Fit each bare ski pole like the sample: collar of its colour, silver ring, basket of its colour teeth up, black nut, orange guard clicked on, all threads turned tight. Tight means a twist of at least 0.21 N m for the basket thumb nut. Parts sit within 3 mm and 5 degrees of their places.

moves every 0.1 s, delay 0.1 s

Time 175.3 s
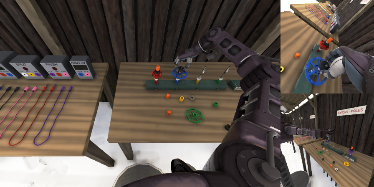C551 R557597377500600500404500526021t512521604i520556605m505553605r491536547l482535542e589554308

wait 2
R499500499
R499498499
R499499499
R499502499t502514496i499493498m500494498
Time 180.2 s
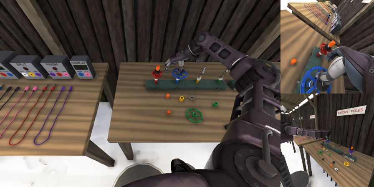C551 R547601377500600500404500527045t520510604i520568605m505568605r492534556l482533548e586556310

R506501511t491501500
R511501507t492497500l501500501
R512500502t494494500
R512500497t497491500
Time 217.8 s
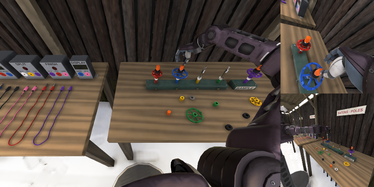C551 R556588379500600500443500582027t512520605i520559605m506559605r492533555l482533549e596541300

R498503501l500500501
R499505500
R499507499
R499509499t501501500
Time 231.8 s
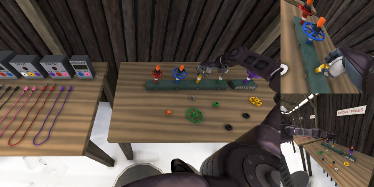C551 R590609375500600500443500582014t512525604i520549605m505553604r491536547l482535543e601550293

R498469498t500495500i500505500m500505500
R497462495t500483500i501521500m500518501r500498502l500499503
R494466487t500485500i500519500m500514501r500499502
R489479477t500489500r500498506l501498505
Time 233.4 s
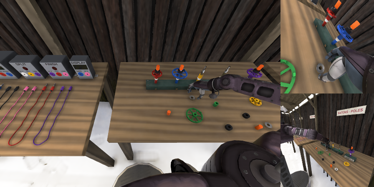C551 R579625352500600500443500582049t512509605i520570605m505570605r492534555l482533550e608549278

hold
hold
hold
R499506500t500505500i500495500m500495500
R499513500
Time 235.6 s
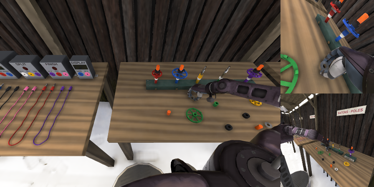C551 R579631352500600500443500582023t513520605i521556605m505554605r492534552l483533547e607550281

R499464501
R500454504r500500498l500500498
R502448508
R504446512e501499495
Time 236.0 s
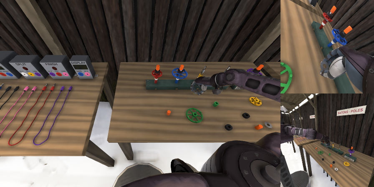C551 R579616353500600500443500582023t513520605i521556605m505554605r492534550l482533545e609548276

R507447518r500501498l500501499
R510450523
R513457530
R514468533
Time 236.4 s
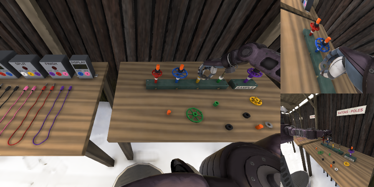C551 R583594361500600500443500582023t513520605i521556605m505554605r492535548l482534544e609547277

R514480533e485495531
R512491529e485494529
R509500522
R506507513
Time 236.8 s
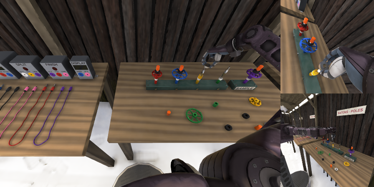C551 R589588374500600500443500582023t513520605i521556605m505554605r492535548l482534544e603547289

R502506505
R500502501
hold
hold
hold
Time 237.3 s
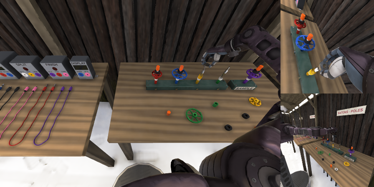C551 R591590376500600500443500582023t513520605i521556605m505554605r492535548l482534544e601547293

R499501499
R499502499
R499504499
R499505499
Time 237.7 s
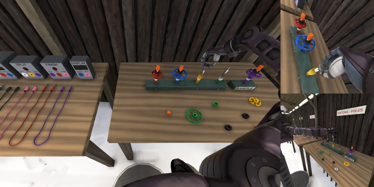C551 R591591376500600500443500582023t513520605i521556605m505554605r492535548l482534544e601547292

R499506499
R499505499
R499505499
R499505499
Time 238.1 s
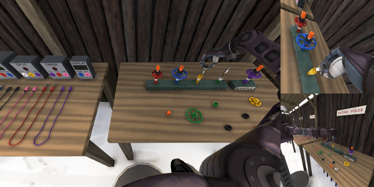C551 R591593376500600500443500582023t513520605i521556605m505554605r492535548l482534544e601548292

R499506499
R499506499
R499505499
R499505499
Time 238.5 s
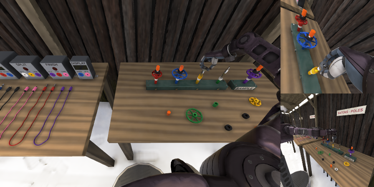C551 R591596376500600500443500582023t513520605i521556605m505554605r492535548l482534544e601548292

R499505499
R499505499
R499505499
R499505499
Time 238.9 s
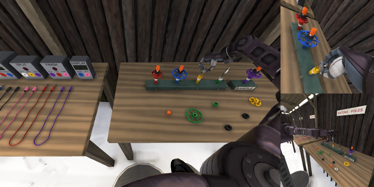C551 R591598376500600500443500582023t513520605i521556605m505554605r492535548l482534544e601549293

R499505499
R499505500
R499505500
R498505499
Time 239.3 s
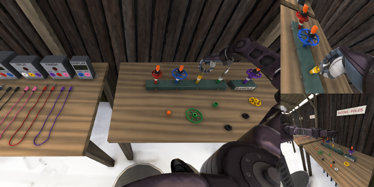C551 R591601376500600500443500582023t513520605i521556605m505554605r492535548l482534544e601549293

R499506499
R499506499
R499505499
R499505499
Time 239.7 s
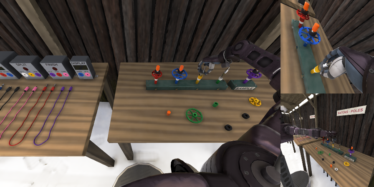C551 R591604376500600500443500582023t513520605i521556605m505554605r492535548l482534544e601550293

R499505499
R499505499
R499505499
R499505499
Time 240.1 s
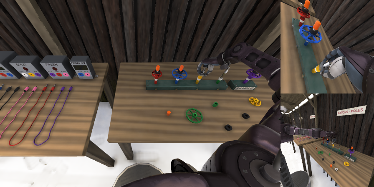C551 R591606376500600500443500582023t513520605i521556605m505554605r492535548l482534544e601551293

R499506499
R499505499
R499499499
hold
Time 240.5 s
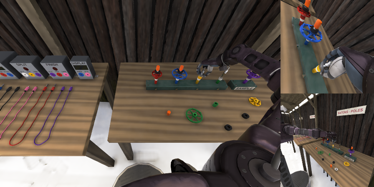C551 R591607377500600501443500582023t512520605i521556605m505554605r492535548l482534544e601551294

hold
hold
hold
hold
Rt502515496i498491497m500494497r500501499l500501499
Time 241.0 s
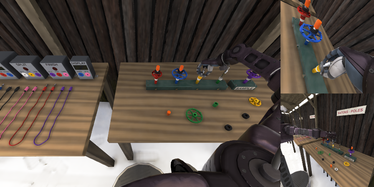C551 R591607376500600500443500582023t512520605i521556605m505554605r492535548l482534544e601551294

R499498500500501500500t501506499i499497499m500498499
R499491500500507500500t500499500i500501500m500501500r500499500l500500501
R499482499500514500500t500497500i500503500m500503500r500499501l500499501
R500470498500518500500t500496500i500505500m500505500
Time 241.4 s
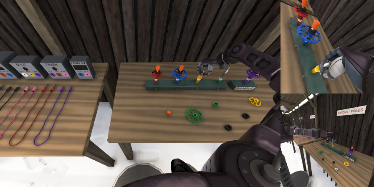C551 R591605376500600500448500586026t513518605i520557605m505555605r492535548l482535543e601550293

R502461498500519500500t500492500i500510500m500512500r500500503l501499502
R509461495500519500500t500495500i500508500m500510500r500499503l501499503
R517468491500518500500m500506500r500499503
R530477485500519500500r500500504
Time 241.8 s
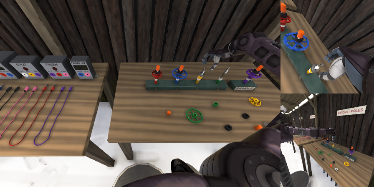C551 R593592376500600500469500595040t513512605i520565605m505565605r492534550l482533545e604547288

R540485481500518500500t500501500l500500501
R543493479500513500500r500501503l500500501
R540497480500508500500r500500502l500500501
R533499484l500500501
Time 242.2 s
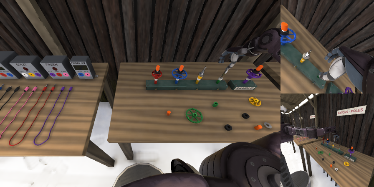C551 R608585368500600500493500600042t512512605i520567605m505566605r492534554l482533547e608546279

R528500487l500500501
R520500490l500500501
R514500492l500500502
R507499496
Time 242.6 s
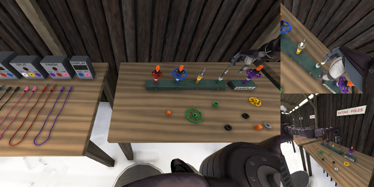C551 R621585362500600500496500600041t513513605i520567605m505566605r492534555l482533549e609546274

hold
hold
R498500500
B500499499
B498493495
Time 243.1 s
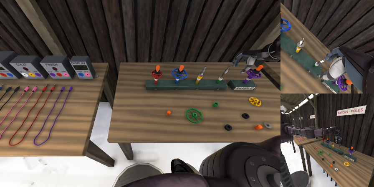C551 R622585362500600500496500600041t513513605i520567605m505566605r492534555l482533550e610546274

B494481488
B489468481
B486459475
B484455472
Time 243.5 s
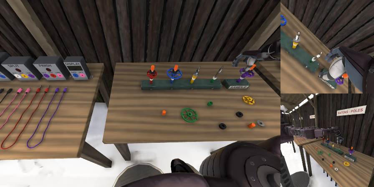C551 R623585362501600500496500600041t513513605i520567605m505566605r492534555l482533550e612546274

B484455472
B487461476
B491472482
B495485490
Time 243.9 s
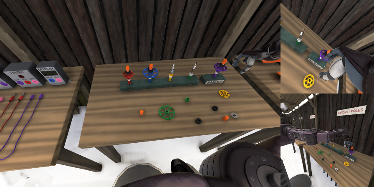C551 R621586362500600500496500600041t513513605i520567605m505566605r492534555l482533550e608546274

hold
R495498500
hold
hold
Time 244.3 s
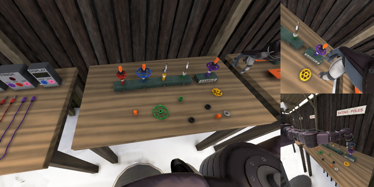C551 R621585361500600500496500600041t513513605i520567605m505566605r492534555l482533550e610546273

hold
hold
hold
R498501500t500501500i499499500m500499500
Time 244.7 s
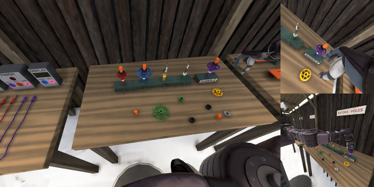C551 R622586362500600500496500600041t513513605i520567605m505566605r492534555l482533550e609546274

R499509500t500505500i499495500m500495500
R499520500
R499531499t500505500i500495500m500495500
R499539499500499500500t500502500i500499500m500499500
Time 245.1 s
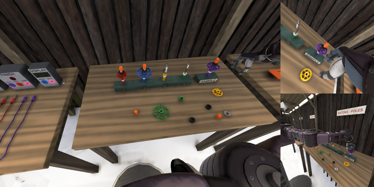C551 R622589362500600500496500600035t513516605i520563605m505563605r492534555l482533550e610546274

R499544500t500506499i500497500m500497500l500500499
R499546500t500501500i501500500m501500500l501500500
R499543500t500507498i500496499m500496499l500500499
R498538499t500499500i500499500m500499500l500500501
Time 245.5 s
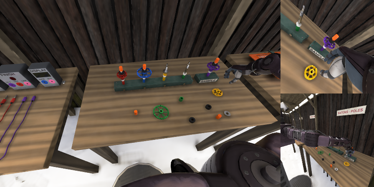C551 R622607362500600500495500600027t513520604i520560605m505560605r492534555l482533550e609547276

R499532499t500499500i500499500
R498526499
R499519500500499499500
R498513500
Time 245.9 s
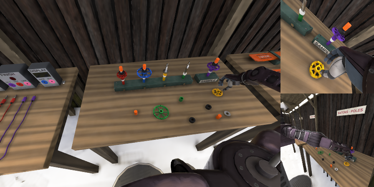C551 R622622361500600500495500600026t513520604i520559605m505559605r492534555l482533550e607550281

R498507500
hold
R499499499
hold
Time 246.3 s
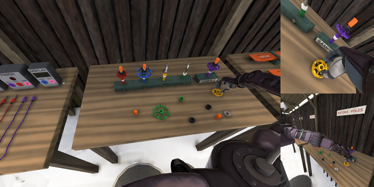C551 R622626362501600500494500600027t513520604i520559605m505559605r492534555l482533551e606551283

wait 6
R498498499
R497498499
hold
hold
hold
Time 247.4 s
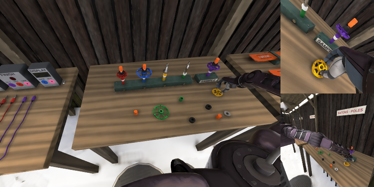C551 R622625362501600500494500600027t513520604i520559605m505559605r492534555l482533551e607551282

R499506500500499500500
R498513500500498500500
R498514500
R498511500
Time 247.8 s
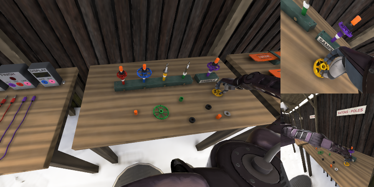C551 R622629362500600500492500600027t513520604i520559605m505559605r492534555l482533551e606552284

R499506499
hold
hold
hold
hold
